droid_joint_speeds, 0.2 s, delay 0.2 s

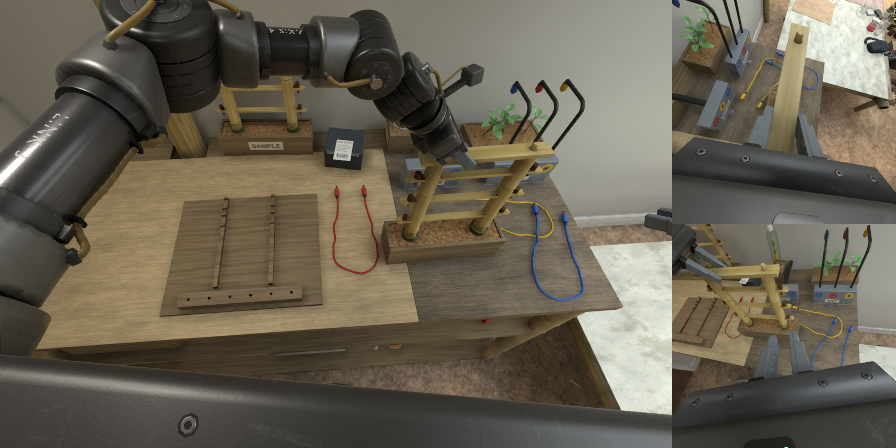R joints 73 105 -84 131 -27 0 -95, 422 -452 398, 69 38 -62, 48 -88 0, 17. L joints 92 -3 -103 75 -34 5 -87, 573 -198 357, 13 -68 -72, -98 -18 0, 31. Torso joints 913. Base. Head 5 57. Camera 119 6 795, 54 4 -84, 8 -100 0

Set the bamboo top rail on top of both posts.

[0.00, 0.01, 0.00, 0.01, 0.00, 0.00, 0.00, 0.85, 0.00, 0.00, 0.00, 0.00, 0.00, 0.00, 0.01, 0.56, 0.000, 0.000, 0.000, 0.00, 0.00, 0.00]
